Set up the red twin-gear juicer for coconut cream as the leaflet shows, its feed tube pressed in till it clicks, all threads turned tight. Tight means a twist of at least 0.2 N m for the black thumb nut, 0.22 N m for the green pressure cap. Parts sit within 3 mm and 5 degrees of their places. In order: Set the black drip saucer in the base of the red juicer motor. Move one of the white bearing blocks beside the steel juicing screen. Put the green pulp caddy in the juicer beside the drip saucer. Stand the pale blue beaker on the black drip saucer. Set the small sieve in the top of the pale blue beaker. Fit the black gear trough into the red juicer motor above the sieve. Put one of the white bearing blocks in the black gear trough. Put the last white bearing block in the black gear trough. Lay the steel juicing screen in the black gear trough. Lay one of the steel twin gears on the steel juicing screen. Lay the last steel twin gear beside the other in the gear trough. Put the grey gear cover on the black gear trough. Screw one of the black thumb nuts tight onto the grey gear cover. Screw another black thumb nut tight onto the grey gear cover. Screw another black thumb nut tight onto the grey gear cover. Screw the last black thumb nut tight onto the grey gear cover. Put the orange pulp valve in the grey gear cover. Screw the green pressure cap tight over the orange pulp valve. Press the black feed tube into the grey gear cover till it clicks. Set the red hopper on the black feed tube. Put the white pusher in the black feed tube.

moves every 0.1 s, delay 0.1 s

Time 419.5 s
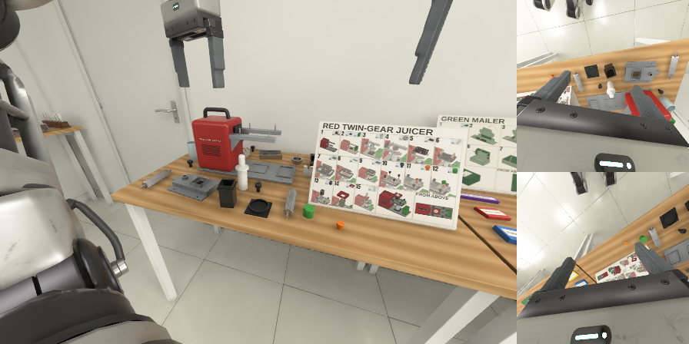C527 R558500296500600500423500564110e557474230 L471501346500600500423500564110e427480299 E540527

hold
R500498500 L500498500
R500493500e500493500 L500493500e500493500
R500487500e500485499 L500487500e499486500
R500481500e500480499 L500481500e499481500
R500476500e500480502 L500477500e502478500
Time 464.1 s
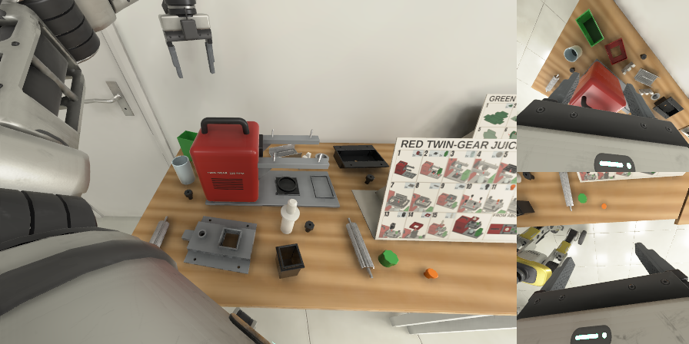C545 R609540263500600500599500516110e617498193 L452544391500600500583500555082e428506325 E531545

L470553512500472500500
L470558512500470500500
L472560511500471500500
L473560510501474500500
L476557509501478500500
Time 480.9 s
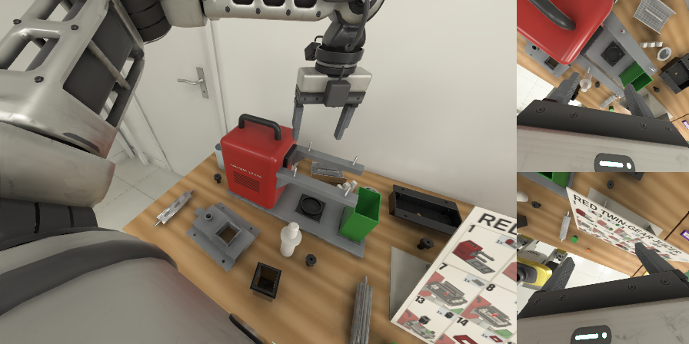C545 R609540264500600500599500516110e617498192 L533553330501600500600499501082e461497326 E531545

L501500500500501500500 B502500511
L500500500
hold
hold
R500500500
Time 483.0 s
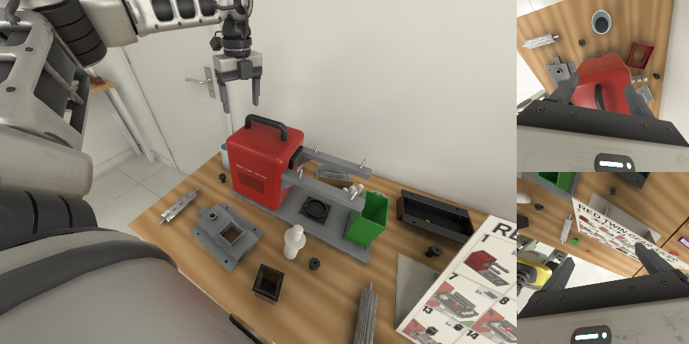C545 R609540263500600500599500516110e617498193 L484559374500600500583500556082e430507326 E531545

L470548527500490500500
L474552523501492501500
L478553520501493501500
L481550518501494500500
L488542512e504515504
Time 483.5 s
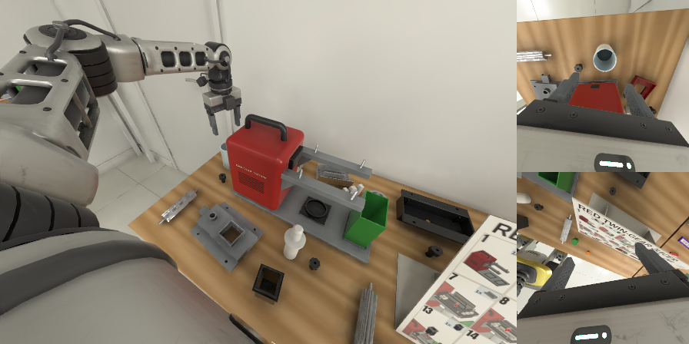C545 R609540263500600500599500516110e617498193 L470586386500600500573500568082e429519328 E531545

L495531505500499500500e505510503
L499516501e504504502
L500505500e500502500
Le499499499
L500500500
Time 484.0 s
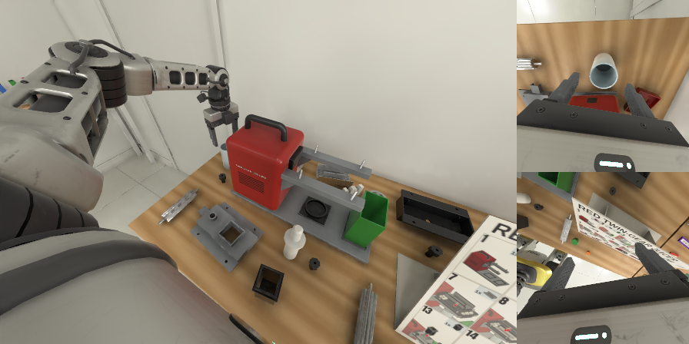C545 R609540263500600500599500516110e617498193 L469595387500600500572500569082e430522329 E531545

hold
hold
hold
L501508501
L502516501501500500500
L502521501
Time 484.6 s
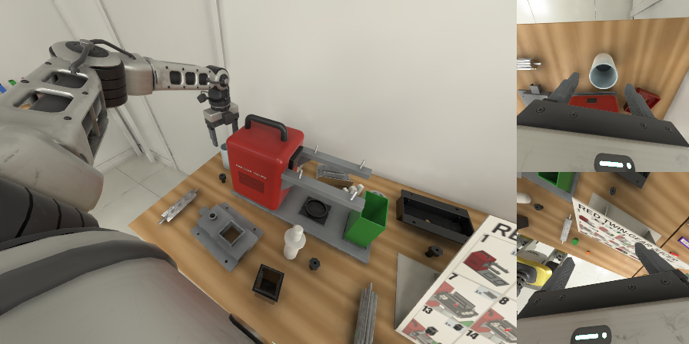C545 R609540263500600500599500516110e617498193 L469597388500600500572500569082e431524330 E531545

L501520501
L500514500
L500507500
hold
hold
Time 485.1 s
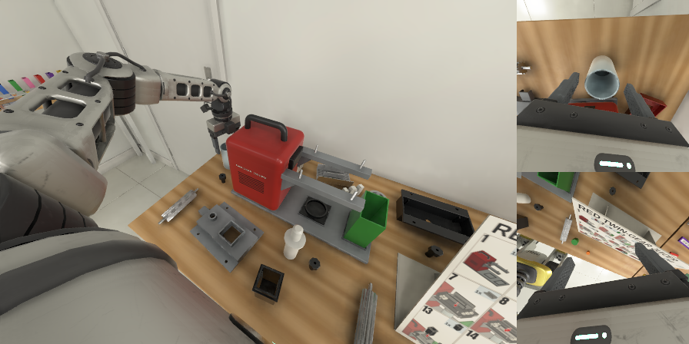C545 R609540263500600500599500516110e617498193 L470604388500600500572500569082e432526330 E531545

L500500500500500500460
L500500500500500500460
L500500500500500500460
L500500500500500500490
L500500500500499500490
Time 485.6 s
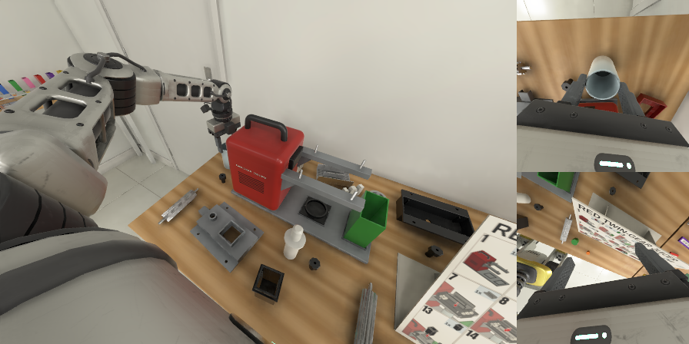C545 R609540263500600500599500516110e617498193 L470604388500600501572500569058e432526330 E531545

L500500500500499500490
hold
hold
L500486500
L500471500
L502458499500501499500
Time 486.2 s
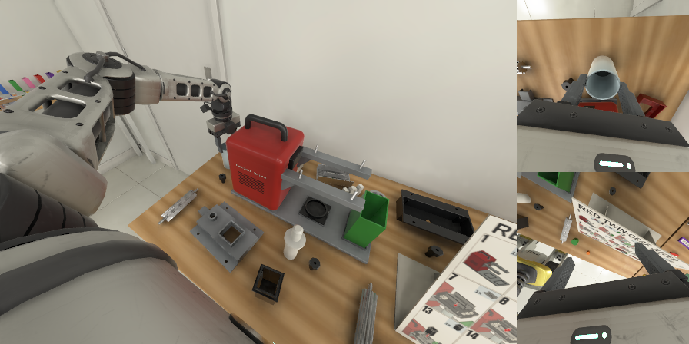C545 R609540263500600500599500516110e617498193 L470599388500600501572500570058e431524330 E531545

L504451498
L508444496500502500500
L511440494500503501500
L514439494500504500500
L514440495499504500500e513474498
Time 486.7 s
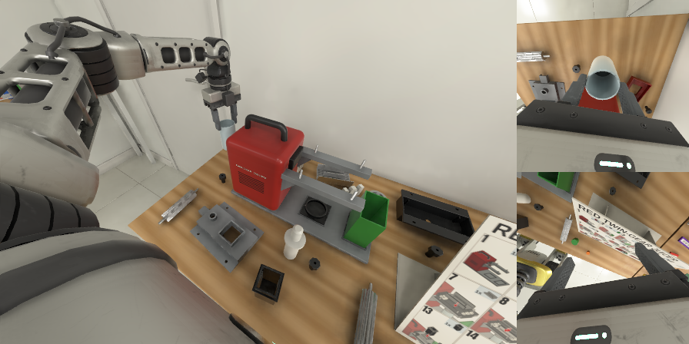C545 R609540263500600500599500516110e617498193 L474569386500600501575499566058e430513328 E531545

L515440495499504500500
L517440494500504500500
L521444493500506500500
L528449491500508500500
L539461486500511500500
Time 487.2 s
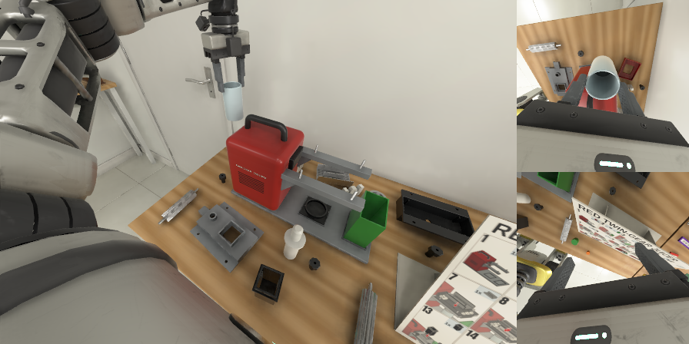C545 R609540263500600500599500516110e617498193 L483540383501600500581499559058e442500326 E531545

L549472482500515500500
L554481478500518500500
L554485474500519500500
L552486469500520500500
L549486464500521500500
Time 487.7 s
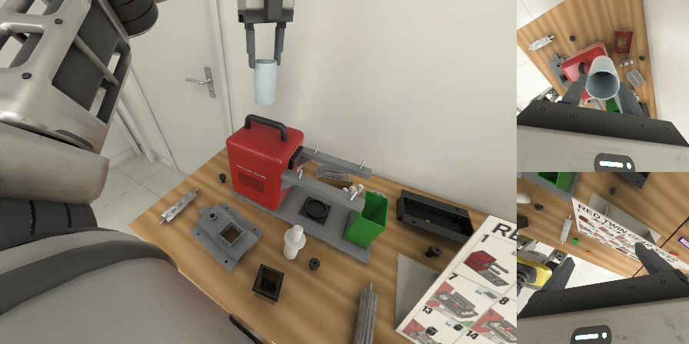C545 R609540263500600500599500516110e617498193 L510527371500600500595500532058e461494324 E531545

L546488459500521500500
L542492456500520500500e518489490
L538501454500519500500
L534513454500517499500
L528528458500514499500
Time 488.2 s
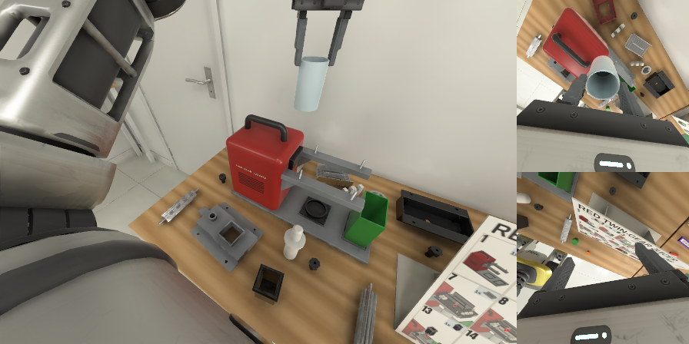C545 R609540263500600500599500516110e617498193 L535526346500600501600500492058e470490321 E531545

L524541463499512500500
L521549468499510500500
L519553473499508500500
L514556480500506500500
L510559487500504500500
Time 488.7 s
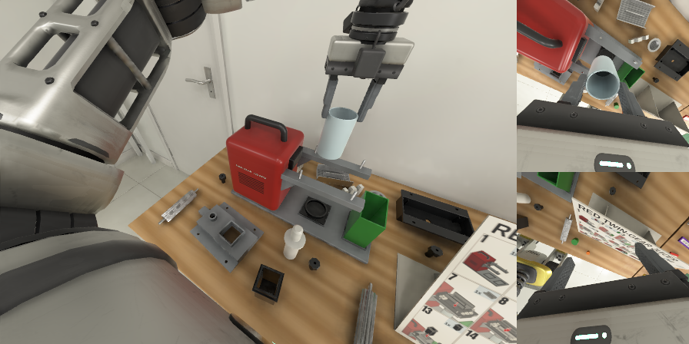C545 R609540263500600500599500516110e617498193 L545549330500600500597500475058e474499324 E531545

L505561493e505523508
L502562497e504524507
L500561500e504526507
L500559500e505527506
L500549500
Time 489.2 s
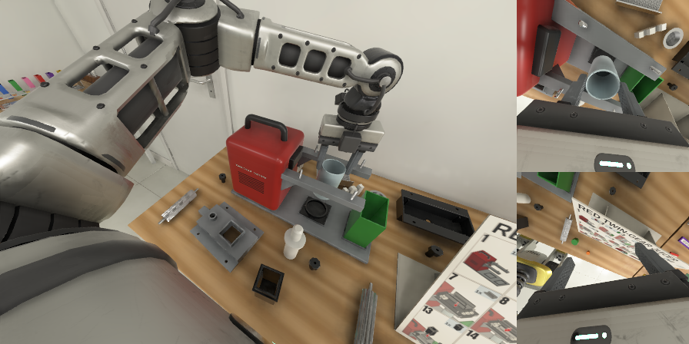C545 R609540263500600500599500516110e617498193 L547585328500600500596500473058e477513328 E531545

L500536500
L500518501
L500505500
hold
hold
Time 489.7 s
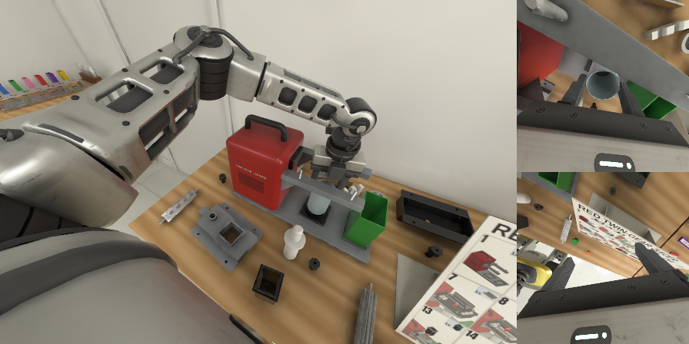C545 R609540263500600500599500516110e617498193 L548595327500600500596500473058e479518329 E531545

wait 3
L499501501
L499503502501501499500
L500506501
L500508500500500500500
L500508500
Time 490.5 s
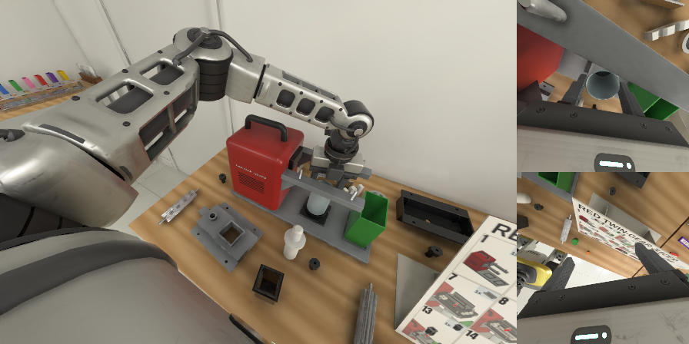C545 R609540263500600500599500516110e617498193 L547597328501600501596499472058e479519329 E531545

L500507500
L500506500
hold
hold
hold
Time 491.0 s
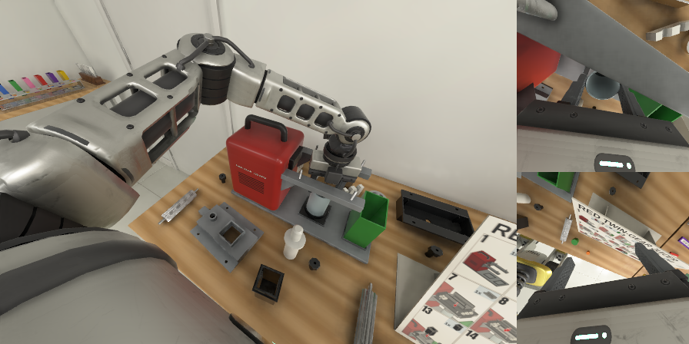C545 R609540263500600500599500516110e617498193 L547599328501600501596500473058e479520329 E531545

R500500500500507500472 L500500500500500500512
R500501500500515500500 L500498500
R500502500500523500500 L500486500
R500503500500529500500 L499470500
R500504500500532500500 L495454503500499500500
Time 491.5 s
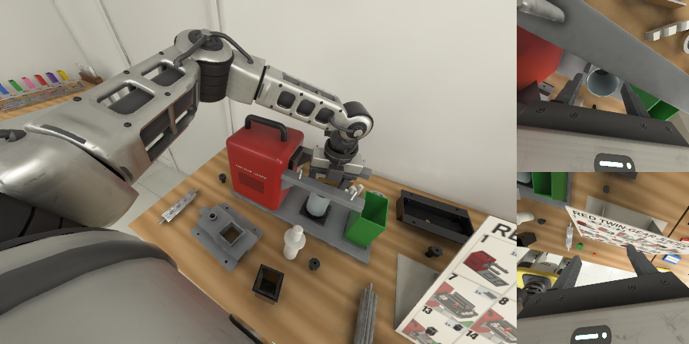C545 R609542263500600500598500478082e617498193 L547591328501600501596500473070e478517329 E531545

R500504500500532500500 L492443505500498500500
R500504500500532500500 L488439507500497500500
R500505500500533500500 L485439510500496500500
R500506500500533500500 L483440512500496500500e481472494
R500506500500531500500e502505500 L482441514499495501500
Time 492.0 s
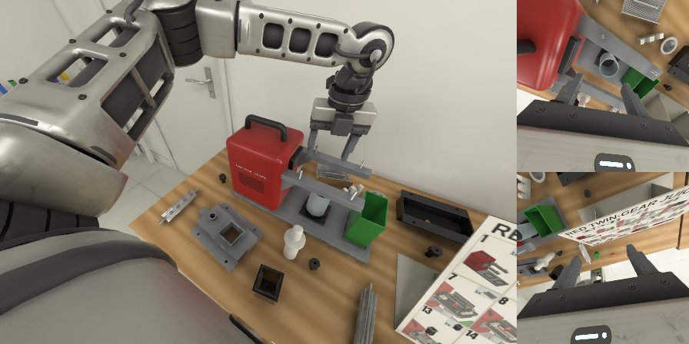C545 R609544263500600500567500426082e617498192 L539558333501600501598499479070e468502327 E531545

R500505500500525500500e504509501 L478444516499494501500
R500504500500518500500e503507501 L473450519500492500500
R500502500500510500500 L462462523500489500500
L452474524500486501500
L444484519500484501500
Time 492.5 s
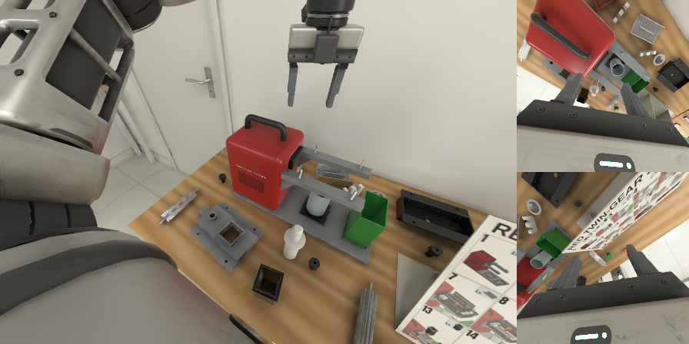C545 R609545263500600500549500413082e618500192 L519536344501600501600499499070e453494325 E531545

L439489510500483500500
L437491500499483500500
L438493492499484501500
L445499488500487501500e450510485
R500500500 L453507488500489501500e457513485
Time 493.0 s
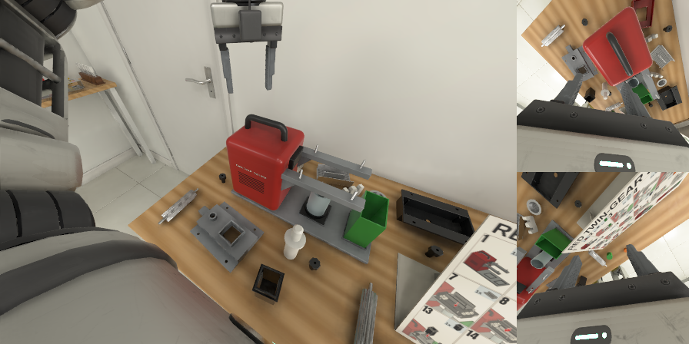C545 R609545263500600500549500413082e618500192 L490533343501600501597499525070e424498319 E531545

L467517492499493501500
L480523496499496501500
L491517499
L498506499
L501500499500500500500
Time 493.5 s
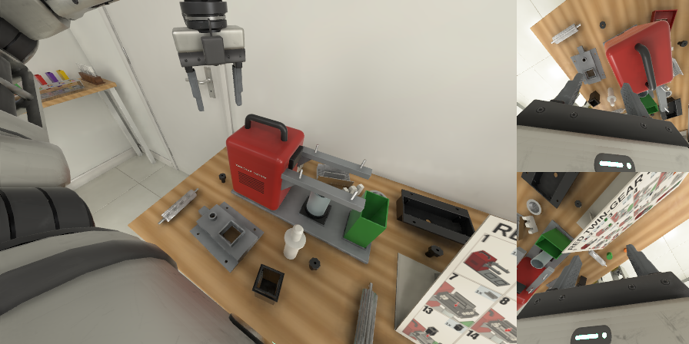C545 R609545263500600500549500413082e618500192 L480540340500600500595500532070e414504316 E531545

L501500500
B499500501
B490500511
B476499528
R498499499 L497499498 B462499545
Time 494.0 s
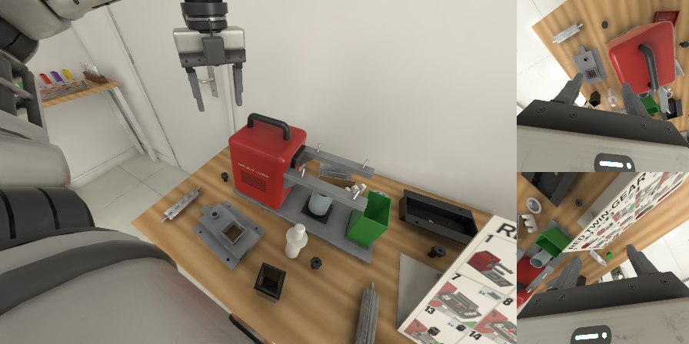C545 R609545263499600500549500413082e618500192 L480540340500600500595500533070e417504319 E531545

B456498552
R498499500 L498499499 B459498547
B471499532
B488500515
R502501501 L503501502 B501500512
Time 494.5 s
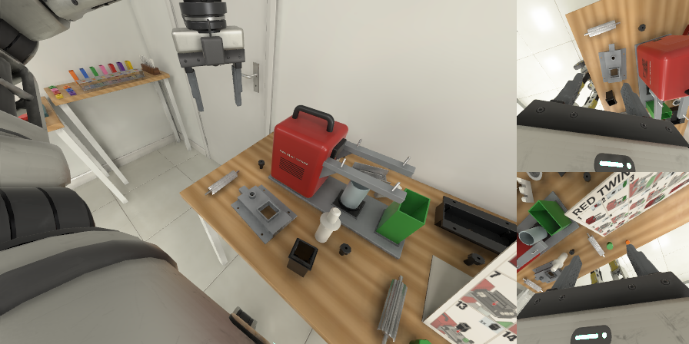C545 R609545264500600500549500413082e618500193 L480540340501600500595499532070e415504317 E531545

B507500525
R501501501 B508500543
L498500500 B508500556
R499500501 L498500500 B508501564
B509501566
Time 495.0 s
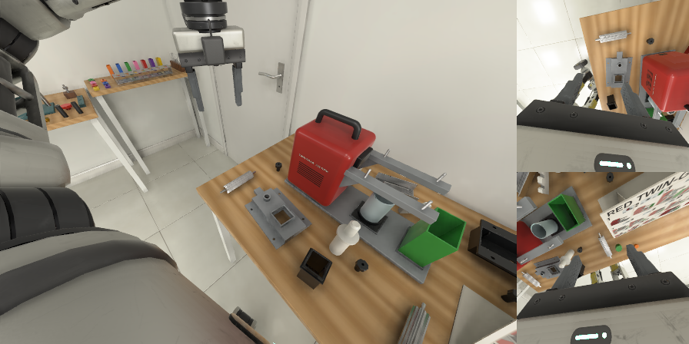C545 R609545264500600500549500413082e618500193 L480540340500600500595500533070e414504316 E531545

B508501563
B507500554
B505500541
B503500525
R501500499 L501500500
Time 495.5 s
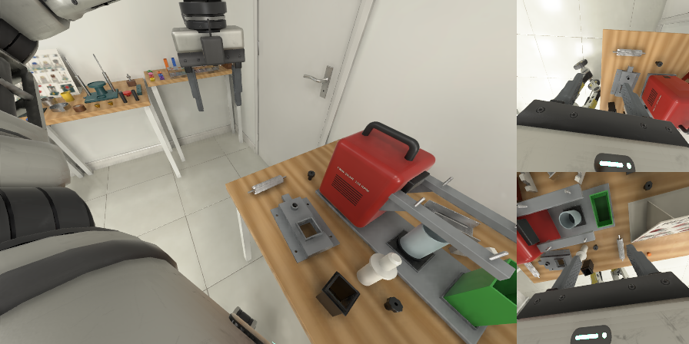C545 R609545264500600500549500413082e618500192 L480540340500600500595500532070e414504316 E531545

R500500498 L501500500
hold
hold
hold
hold
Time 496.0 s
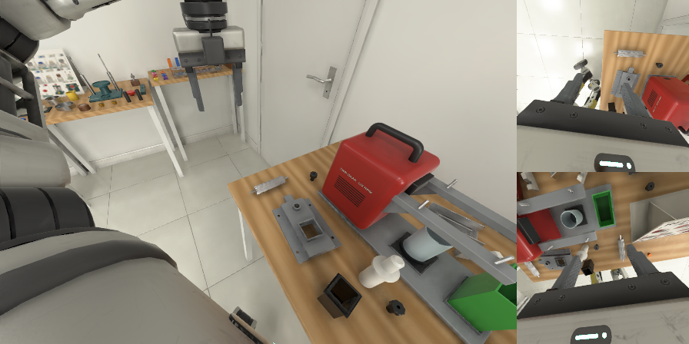C545 R609545263500600500549500413082e618500192 L480540340500600500595500533070e414504316 E531545

hold
E495500
E478500
E450500
E417500
E387500
E364500
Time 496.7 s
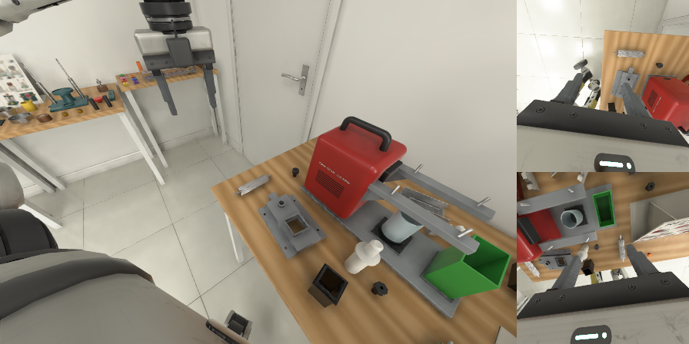C545 R598545287500600500568500426082e623500220 L455540332500600500585500553070e397504294 E518545

E351500
E349500
E358500
E378500
E406500
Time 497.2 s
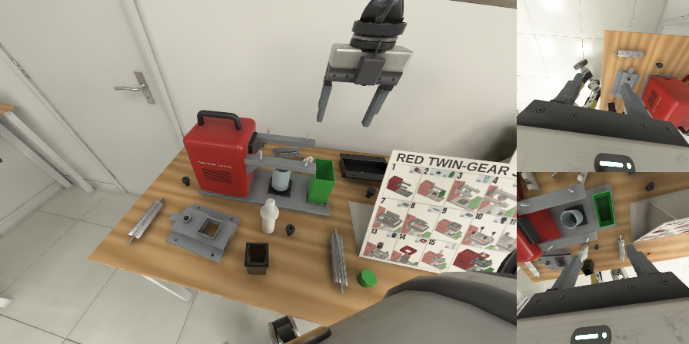C545 R529545338500600500600500495082e594500308 L395540270500600500523500597070e381504202 E473545

E442500
hold
hold
hold
hold
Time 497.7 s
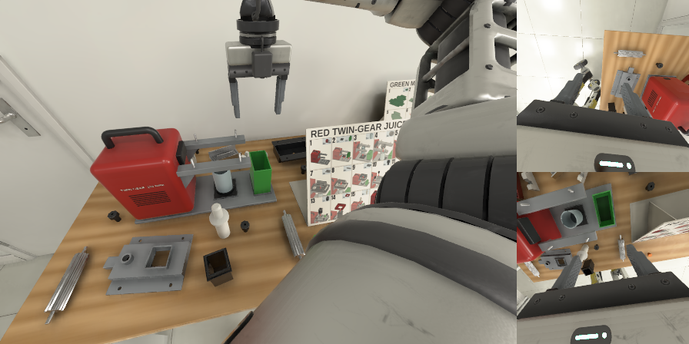C545 R499545342500600500598500521082e570500330 L388540241500600500497500600070e392504171 E458545

hold
hold
R501507511500504500500
R501516523500508500500
R502527535500513500500e496514508
R502533542500517500500e494517510
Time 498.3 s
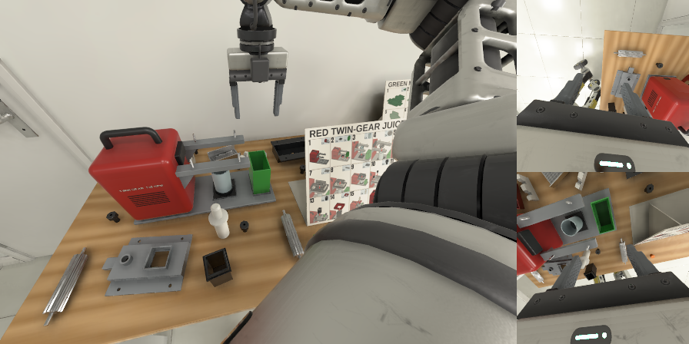C545 R500552351500600500599500510082e569503332 L388540241500600500497500600070e392504171 E458545

R502538545500519500500e492517510
R502541545501519500500e489517510
R502543543501519500500e487517510
R502544541501519500500e484516510
R502546539501517500500e480514510
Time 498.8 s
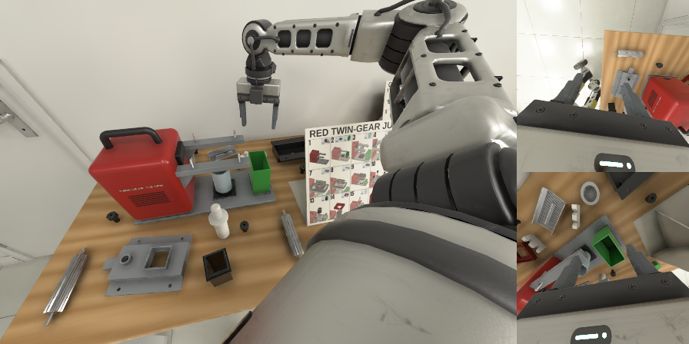C545 R501574374500600499597500475082e562512337 L388540241500600500497500600070e392504171 E458545

R502548537501516500500e480521510
R501549536501515500500
R501550535501514500500
R501547532501512501500
R501544528501510501500
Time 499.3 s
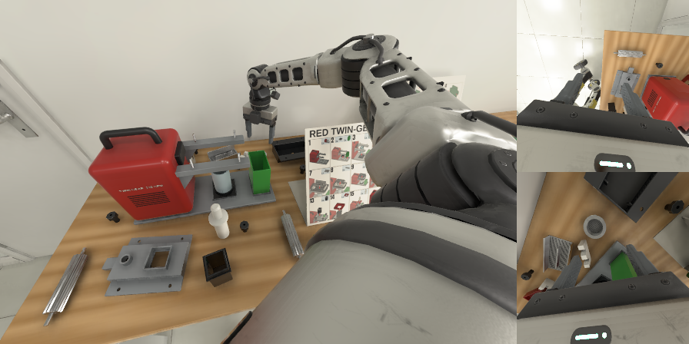C545 R502600393500600499587499450082e549525342 L388540241500600500497500600070e392504171 E458545

R500536518501506500500
R499528508
R498515502
hold
hold
